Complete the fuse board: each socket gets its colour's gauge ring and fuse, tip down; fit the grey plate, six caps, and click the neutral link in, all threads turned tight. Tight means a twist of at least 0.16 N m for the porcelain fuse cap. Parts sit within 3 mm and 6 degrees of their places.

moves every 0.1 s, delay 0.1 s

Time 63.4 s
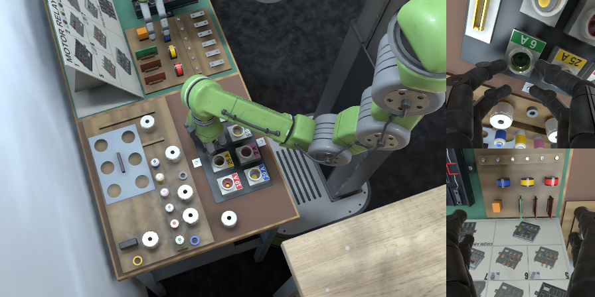C568 R453760451500600500533500406126t518426647i518574647m482574647r482426647e526723448 L488799377500600500564500423031t519524647i518476646m482479646r482521646e561753358

Lr500502501
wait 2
L501491500t500499499i500501500
L500482498500498500500
L494477486500493500500
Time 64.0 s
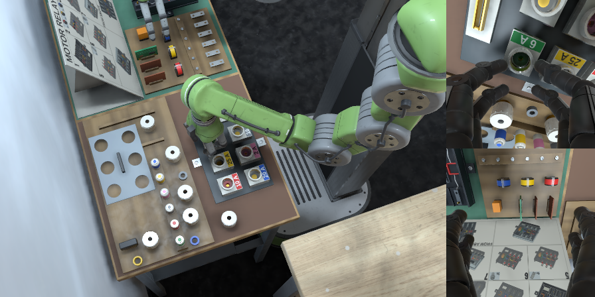C568 R453760451500600500533500406126t518426647i518574647m482574647r482426647e526723448 L488796377500600500564500423031t519523647i518476646m482477646r482523647e560752358

L487477471500487500500
L480484456500482500500
L475493446499479500500
L472498442499478500500
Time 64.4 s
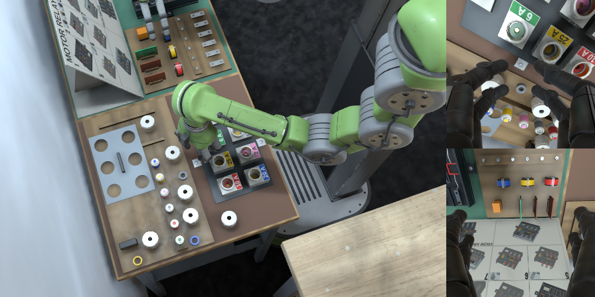C568 R453760451500600500533500406126t518426647i518574647m482574647r482426647e526723448 L481788363500600501578500438030t519523646i518477646m482477646r482523647e553750355

L472499441499478500500
L473500441500478500500
L473499441499477501500
L473499442499477501500
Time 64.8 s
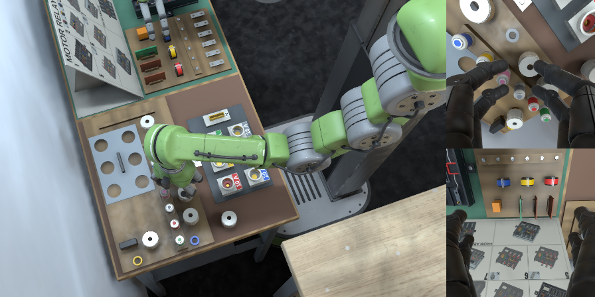C568 R453760451500600500533500406126t518426647i518574647m482574647r482426647e526723448 L469788338501600501594500467030t519523646i518477646m482477646r482523647e540746348

L473499442499478501500
L472499441499478501500
L472500442499478501500
L474505446499479501500
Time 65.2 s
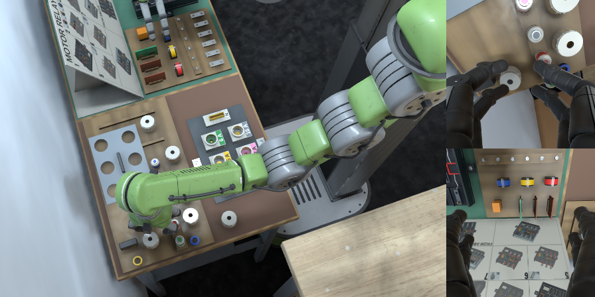C568 R453760451499600500533500406126t518426647i518574647m482574647r482426647e526723448 L456788313501600501600499499030t519523646i518477646m482477646r482523647e526737336

L477510452499480501500
L485514469499486502500
L493515487499493502500
L499510497499497502500
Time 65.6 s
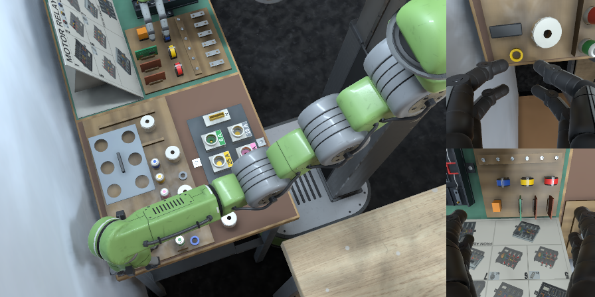C568 R453760451500600500533500406126t518426647i518574647m482574647r482426647e526723448 L448794296501600501597499523030t519523646i518477646m482477646r482523647e518728327

hold
hold
hold
hold
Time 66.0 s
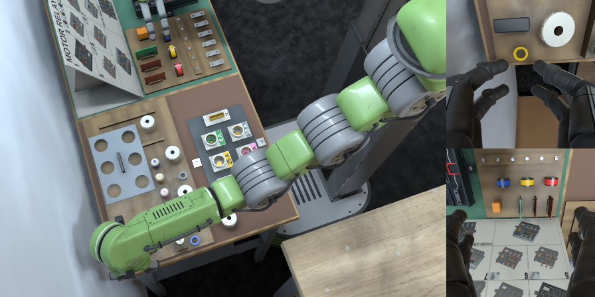C568 R453760451499600500533500406126t518426647i518574647m482574647r482426647e526723448 L448795295500600500597500525030t519523646i518477646m482477646r482523647e518729328

L501500501
L501500501
L501500502
hold
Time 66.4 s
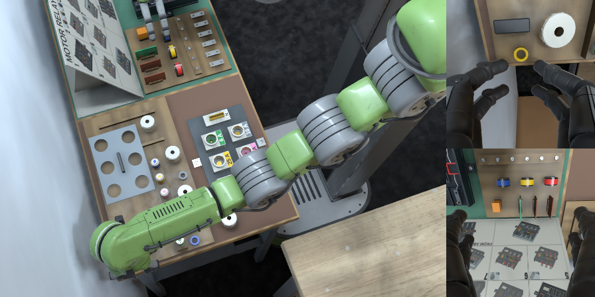C568 R453760451500600500533500406126t518426647i518574647m482574647r482426647e526723448 L447795296500600500597500525030t519523646i518477646m482477646r482523647e518729328

hold
hold
L501505499
L502511499500500499500
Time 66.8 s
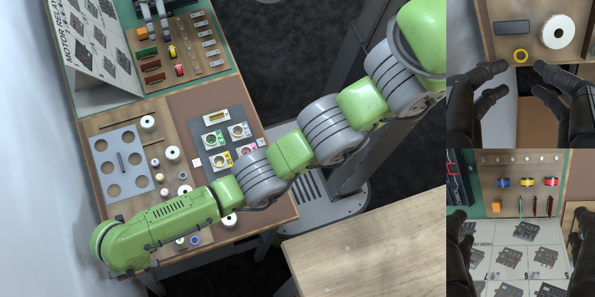C568 R453760451500600500533500406126t518426647i518574647m482574647r482426647e526723448 L447796296499600500597501525030t519523646i518477646m482477646r482523647e518729328

L502516500
L501517500
L501517501
L501513500
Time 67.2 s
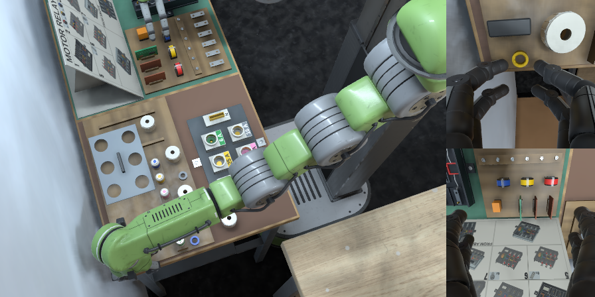C568 R453760451500600500533500406126t518426647i518574647m482574647r482426647e526723448 L448803296501600500597499525030t519523646i518477646m482477646r482523647e517727327

L502508500
L501504500
hold
hold
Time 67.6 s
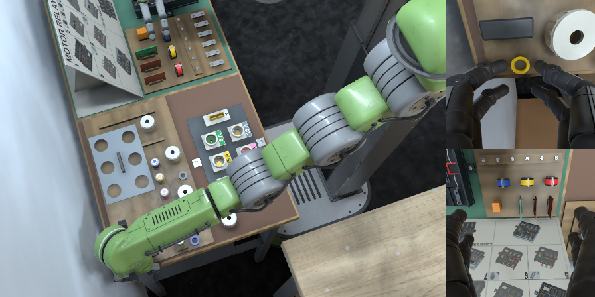C568 R453760451500600500533500406126t518426647i518574647m482574647r482426647e526723448 L447807295500600500597500525029t519523646i518478646m482477646r482523647e516726327

hold
Li500499501
hold
L502500500i500498501
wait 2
L502500500t500496500i500504500m500504500r500495500
hold
Lt500496500i500505500m500505500r500494500
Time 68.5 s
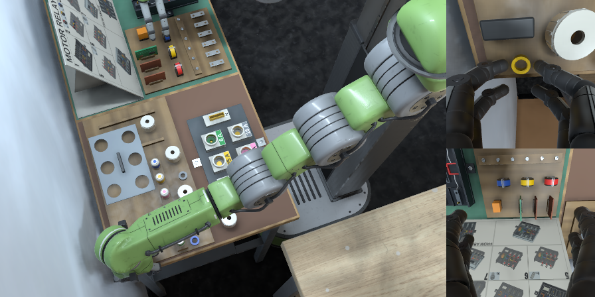C568 R453760451500600500533500406126t518426647i518574647m482574647r482426647e526723448 L448806295500600500597500525026t519521646i518479647m482478646r482521647e516726327

Lt500496500i500505500m500505500r500494499
Lt500496500i500505500m500505500
Lt500501500i500502500m500502500r500499500
Lt500498499i500506498m500504499r500496499
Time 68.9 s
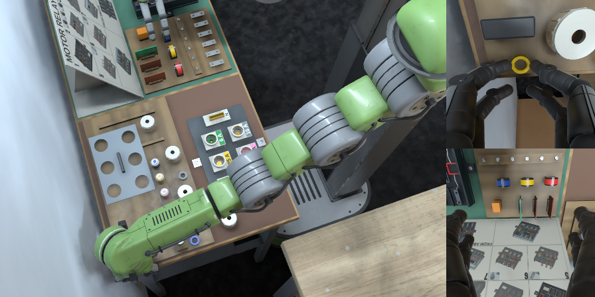C568 R453760451500600500533500406126t518426647i518574647m482574647r482426647e526723448 L447806295500600500597500525020t519517647i518481647m482484646r482515646e516726327

Lt500495498i500509496m500506497r500493497
Li500508497
Lt500494498m500505498r500495498
hold
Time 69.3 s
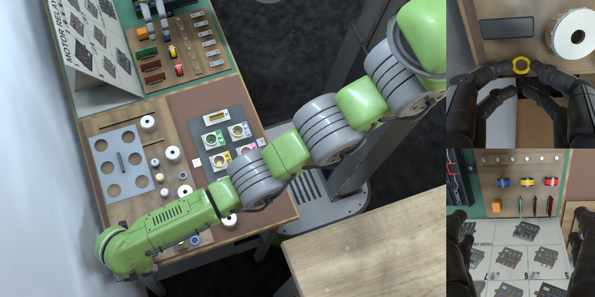C568 R453760451500600500533500406126t518426647i518574647m482574647r482426647e526723448 L448807295500600500597500525018t519518646i518483646m482489644r482509644e516726327

Li500507498m500501500
hold
L502495500
L502488501
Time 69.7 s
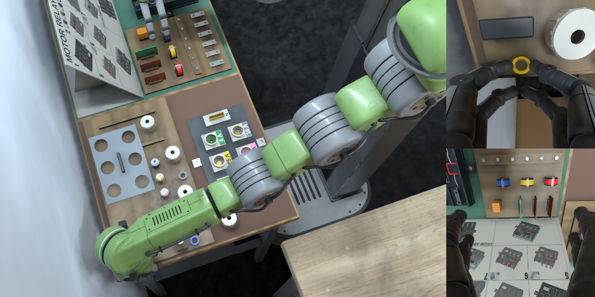C568 R453760451500600500533500406126t518426647i518574647m482574647r482426647e526723448 L448806295501600500597499525018t519517646i518483646m482491644r482508643e516727327

L501476500
L501464501500501500500
L505462507500502500500
L515471519500504500500
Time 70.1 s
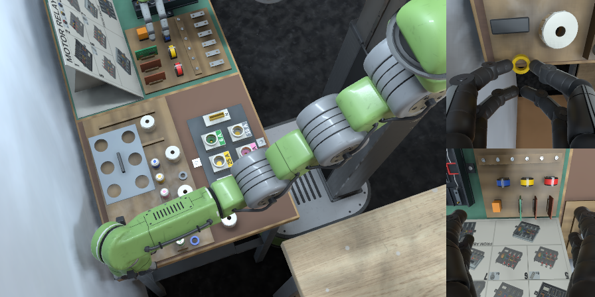C568 R453760451500600500533500406126t518426647i518574647m482574647r482426647e526723448 L448793296500600500597500524018t519517646i518483646m482491644r482507643e519730328

L525482532500506499500
L532491542500508499500
L535497547500509499500
L537499549501509499500
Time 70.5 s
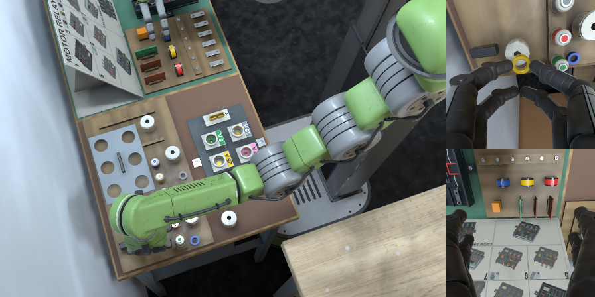C568 R453760451500600500533500406126t518426647i518574647m482574647r482426647e526723448 L461788312499600499599501513018t519517646i518483646m482491644r482507643e533742339

L537500549501509499500
L536501549501509499500
L536501548501509498500
L537500548500509498500
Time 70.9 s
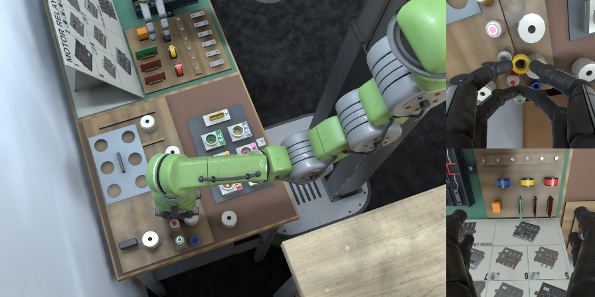C568 R453760451500600500533500406126t518426647i518574647m482574647r482426647e526723448 L478788336499600499600501498018t519517646i518483646m482491644r482507643e549749348

L537501549500510499500
L537502549501510499500
L534506545501508499500e534501509
L529512538501507499500
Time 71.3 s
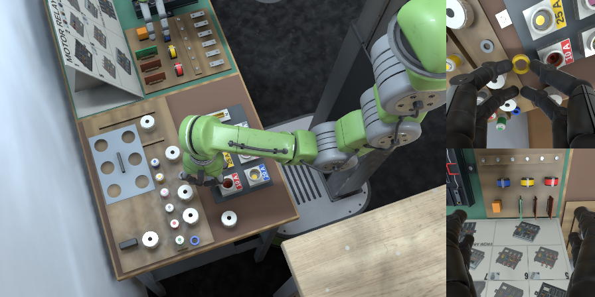C568 R453760451500600500533500406126t518426647i518574647m482574647r482426647e526723448 L491789353500600499599500487018t519517646i518483646m482491644r482507643e564752354

L520517525501505499500
L510519511501503499500
L503514503
hold
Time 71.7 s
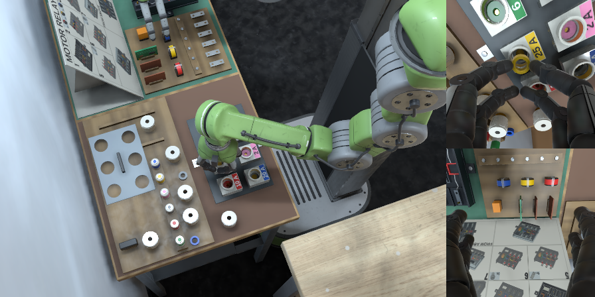C568 R453760451500600500533500406126t518426647i518574647m482574647r482426647e526723448 L496796360501600500598499482018t519517646i518483646m482491644r482507643e570753354

L501501500
hold
hold
L501502500500500501500
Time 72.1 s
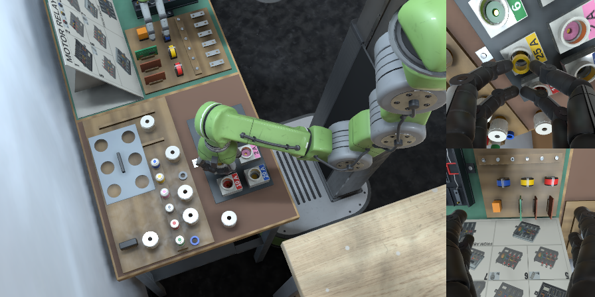C568 R453760451500600500533500406126t518426647i518574647m482574647r482426647e526723448 L496797360501600500598499482018t519517646i518483646m482491644r482507643e570753354

L501505500500501501500
L501504499
L501503499
hold
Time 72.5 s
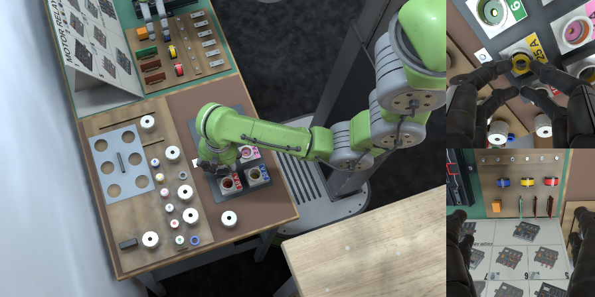C568 R453760451500600500533500406126t518426647i518574647m482574647r482426647e526723448 L496798360500600500598500481018t519517646i518483646m482491644r482507643e571754354

hold
hold
L500500501
hold
hold
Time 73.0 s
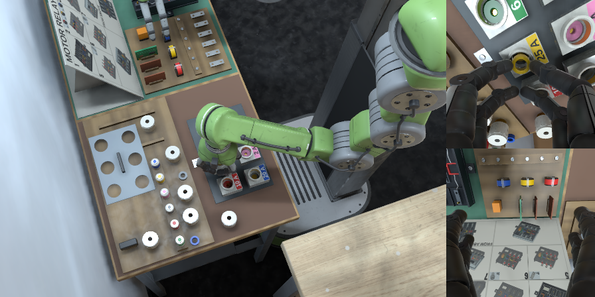C568 R453760451500600500533500406126t518426647i518574647m482574647r482426647e526723448 L496799360500600500598500481018t519517646i518483646m482491644r482507643e571754354

L501500500
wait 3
L501498499
hold
L501499500
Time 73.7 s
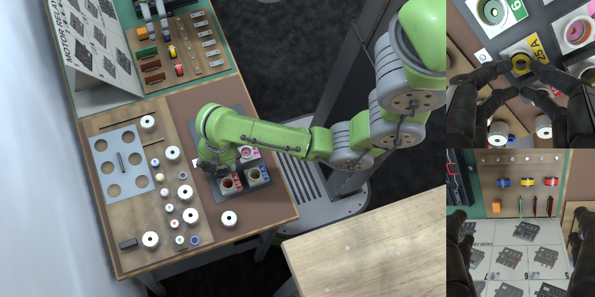C568 R453760451500600500533500406126t518426647i518574647m482574647r482426647e526723448 L496799360500600500598500481018t519517646i518483646m482491644r482507643e571754354

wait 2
Lt500496499i500505499
Lt500499500i500502500
Lt500501500i500499500
Lt500501500m500498500r500502500
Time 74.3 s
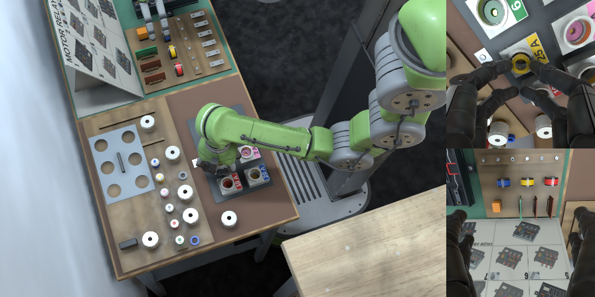C568 R453760451500600500533500406126t518426647i518574647m482574647r482426647e526723448 L496799360500600500598500481019t519518646i518482647m482491644r482507643e571754354

Lt500502499i500498499m500497500r500503500
Lt500503499i500498499m500496500r500504500
Lt500505500i500495500m500493501r500508501
Lt500503501i500496501m500491502r500511502
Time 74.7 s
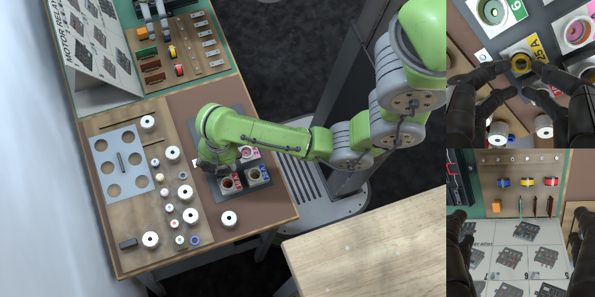C568 R453760451500600500533500406126t518426647i518574647m482574647r482426647e526723448 L496799360500600500598500481026t519521646i518480646m482487644r482512643e571754354

Lm500491502r500510503
Lr500507502
Lm500496501r500504501
hold
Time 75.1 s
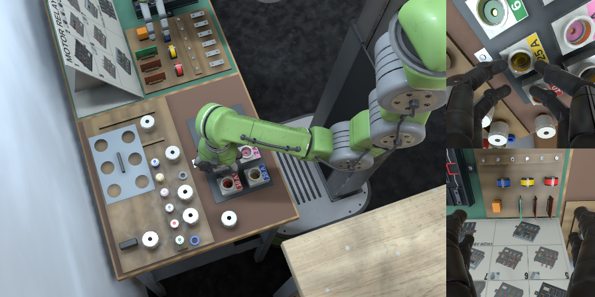C568 R453760451500600500533500406126t518426647i518574647m482574647r482426647e526723448 L496799360500600500598500481030t519523647i518477647m482478646r482522646e571754354

Lr500502501
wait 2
L501497502500509500500
L502494504500521500500
L503496506500535500500
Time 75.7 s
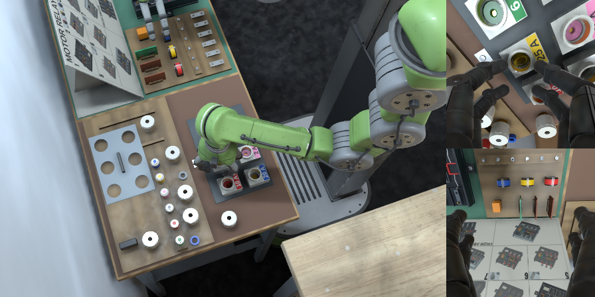C568 R453760451500600500533500406126t518426647i518574647m482574647r482426647e526723448 L496798361500600500596500472030t519523647i518477647m482477646r482524647e571753354

L504498507500547500500t500501500
L504499508500553500500
L504500508500554500500
L503500508500555500500
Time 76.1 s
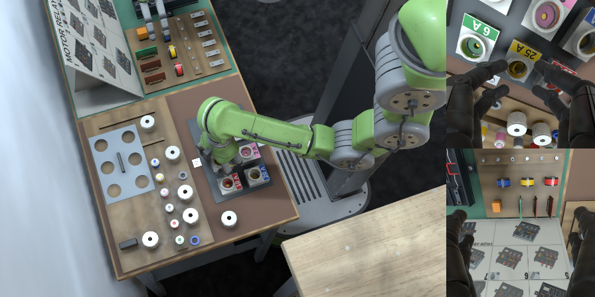C568 R453760451500600500533500406126t518426647i518574647m482574647r482426647e526723448 L497797364500600500556500417031t519524647i518477647m482477646r482524647e572752354

L504500508500555500500
L504499508500554500500
L504500508500554500500
L503499508500554500500
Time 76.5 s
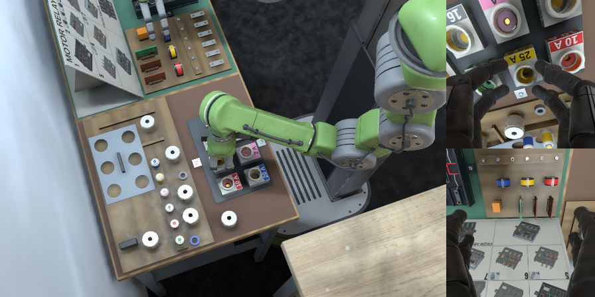C568 R453760451500600500533500406126t518426647i518574647m482574647r482426647e526723448 L499797367500600500478500402031t519524647i518477647m482477646r482524647e573751354

L504500507500552500500
L503502507500542500500
L503504505500528500500
L502503503500514500500
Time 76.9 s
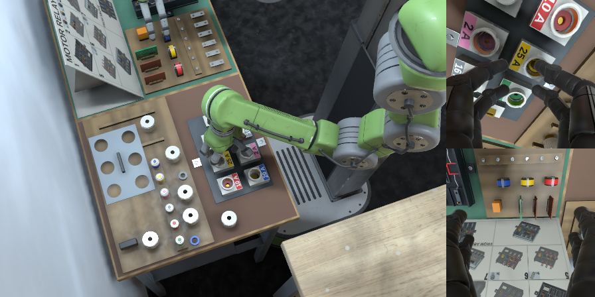C568 R453760451500600500533500406126t518426647i518574647m482574647r482426647e526723448 L500798370500600500422500438031t519524647i518477647m482477646r482524647e574750354

hold
hold
hold
hold
hold
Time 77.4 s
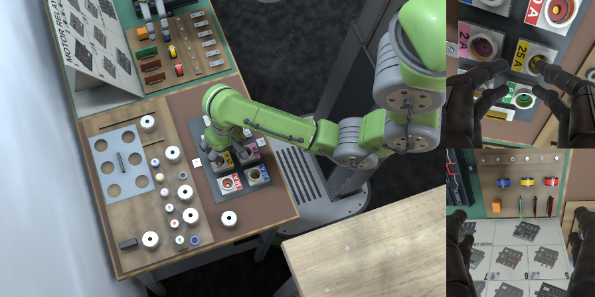C568 R453760451500600500533500406126t518426647i518574647m482574647r482426647e526723448 L500798371500600500417500444031t519524647i518477647m482477646r482524647e574750354

L501499499
hold
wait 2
L500501500
L500503500
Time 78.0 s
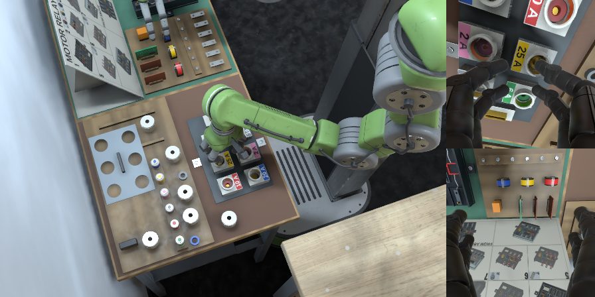C568 R453760451500600500533500406126t518426647i518574647m482574647r482426647e526723448 L500799371500600500417500444031t519524647i518477647m482477646r482524647e574750354

L501504500
L501503501
L501502501
L500501501
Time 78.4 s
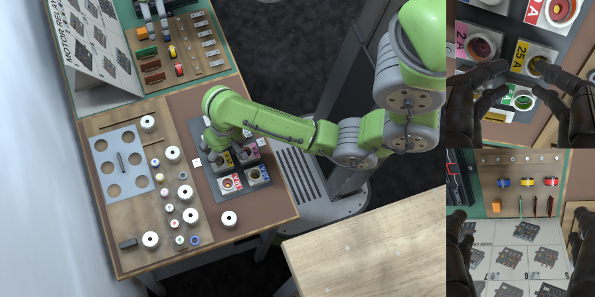C568 R453760451500600500533500406126t518426647i518574647m482574647r482426647e526723448 L499800371500600500417500444031t519524647i518477647m482477646r482524647e574750354

L500501501
L500501501
L500501501
L500501502
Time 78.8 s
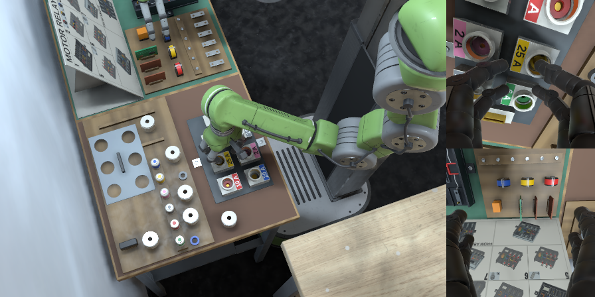C568 R453760451500600500533500406126t518426647i518574647m482574647r482426647e526723448 L499801371500600500417500444031t519524647i518477647m482477646r482524647e573750354

hold
L500502501
L500503501
L501503501t499500500
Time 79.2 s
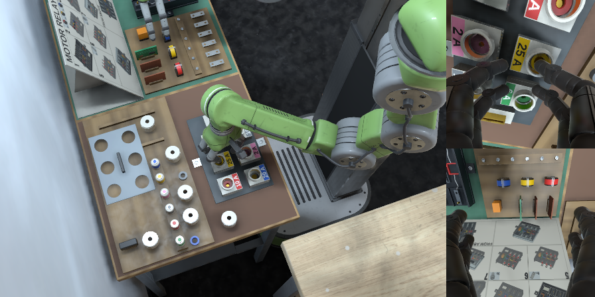C568 R453760451500600500533500406126t518426647i518574647m482574647r482426647e526723448 L499801372500600500417500444030t519523646i518477647m482477646r482524647e573751355

L501503500
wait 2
Lt500502501
Lt500503502
L500498501
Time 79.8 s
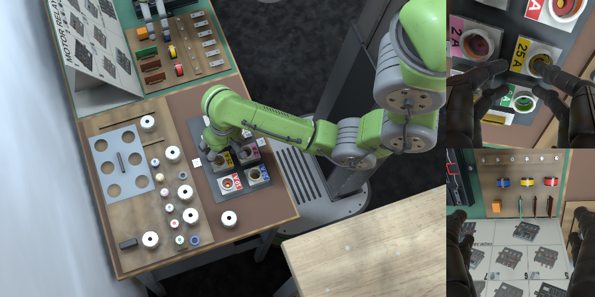C568 R453760451500600500533500406126t518426647i518574647m482574647r482426647e526723448 L499802372500600499417499444029t519522646i518477647m482477646r482524647e573751355

L501493501502501500500
L498490498t499503501
L494489494
L491491491t500500499
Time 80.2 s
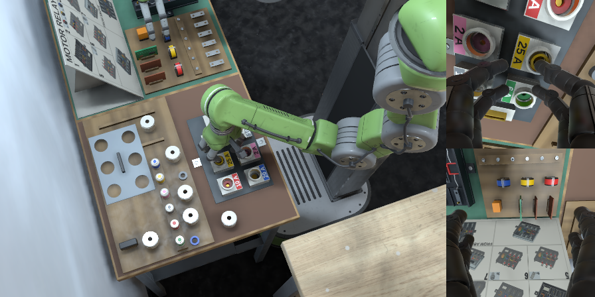C568 R453760451500600500533500406126t518426647i518574647m482574647r482426647e526723448 L498799372500600501417500444032t518525648i518477647m482477646r482524647e572750355

L491496491t500499499
L493499493
hold
L500499499
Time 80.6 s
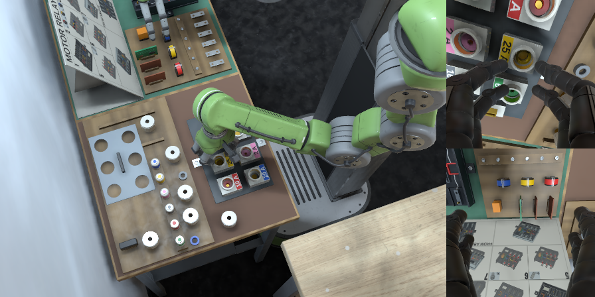C568 R453760451500600500533500406126t518426647i518574647m482574647r482426647e526723448 L494798368500600501417501444031t518524647i518477647m482477646r482524647e569750355

hold
hold
L501491500500497500500t500499500
L499483496500493500500
L494480482500480500500
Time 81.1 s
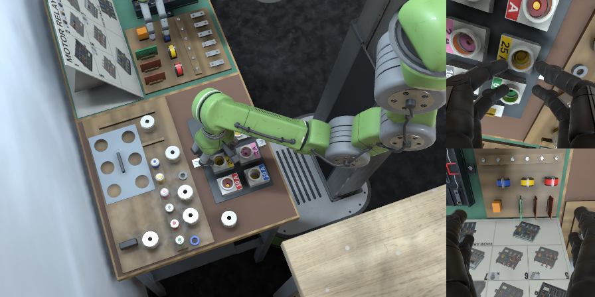C568 R453760451500600500533500406126t518426647i518574647m482574647r482426647e526723448 L494795368500600501419500442031t518524647i518477647m482477646r482524647e568749355

L488483466500465500500
L482489452500454499500
L478495444499449499500
L477499441499448499500
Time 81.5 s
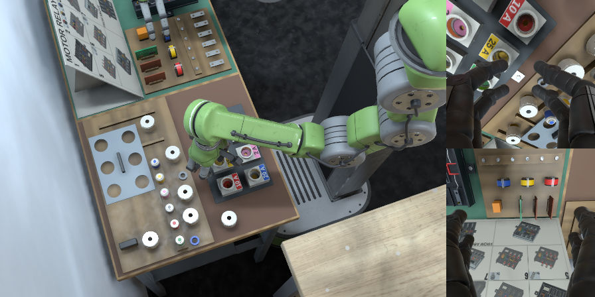C568 R453760451499600500533500406126t518426647i518574647m482574647r482426647e526723448 L488789352500600502461502408030t518523647i518477647m482477646r482524647e560748353

L478500441499447500500
L478499441499446500500
L479500442499447500500
L479502444499449500500
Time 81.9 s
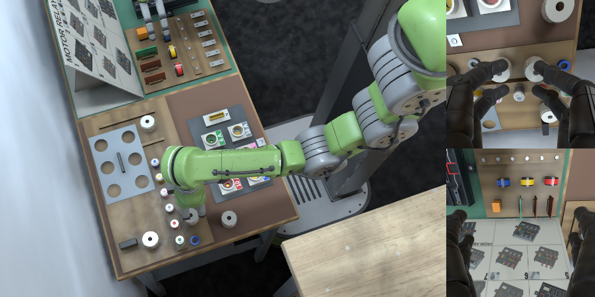C568 R453760451500600500533500406126t518426647i518574647m482574647r482426647e526723448 L477789327500600501538501407030t518523647i518477647m482477646r482524647e548746345

L481505449499453500500
L486508464499466500500
L493510480499480501500
L498506492499491501500
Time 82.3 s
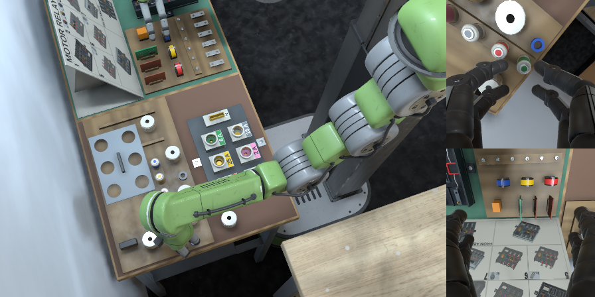C568 R453760451500600500533500406126t518426647i518574647m482574647r482426647e526723448 L470792309501600502583500444030t518523647i518477647m482477646r482524647e539744338

hold
hold
hold
hold
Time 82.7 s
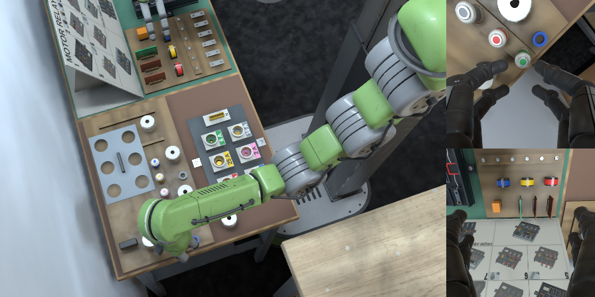C568 R453760451499600500533500406126t518426647i518574647m482574647r482426647e526723448 L470793307500600501585500448030t518523647i518477647m482477646r482524647e539744338

hold
L501504500
L502509499499499500500
L503511499
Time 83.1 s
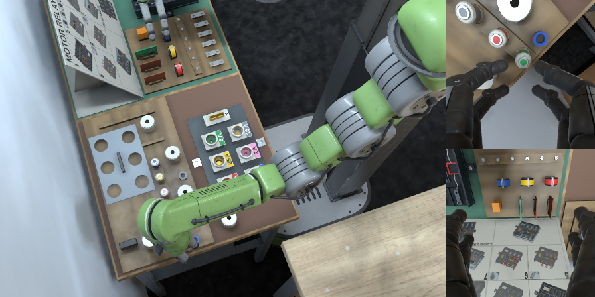C568 R453760451500600500533500406126t518426647i518574647m482574647r482426647e526723448 L470795307500600501586500448030t518523647i518477647m482477646r482524647e540744338

L502510500
L501508500
L500505500
hold
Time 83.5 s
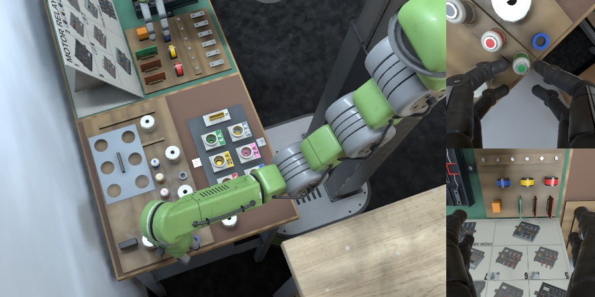C568 R453760451500600500533500406126t518426647i518574647m482574647r482426647e526723448 L470799307500600500586500449030t518523647i518477647m482477646r482524647e540745338

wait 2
Lt500497500i500503500m500502501r500496500
Lt500495500i500505500m500504501r500494500
Lt500495500i500505500r500494500
Lt500495500i500505500m500506500r500494500
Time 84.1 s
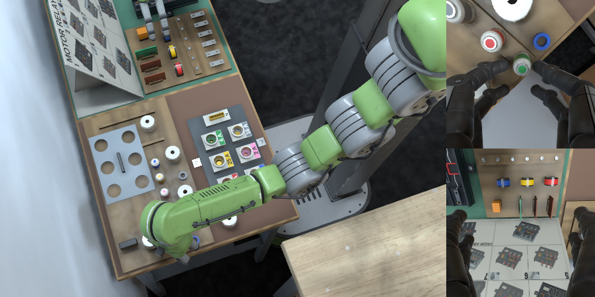C568 R453760451500600500533500406126t518426647i518574647m482574647r482426647e526723448 L470799307500600500586500449024t518520647i518480647m482479647r482520647e540745338

Lt500495500i500505500m500506500r500495500
Lt500497499i500504499m500505498r500495498
Lt501494497i500509496m500508496r500492496
hold
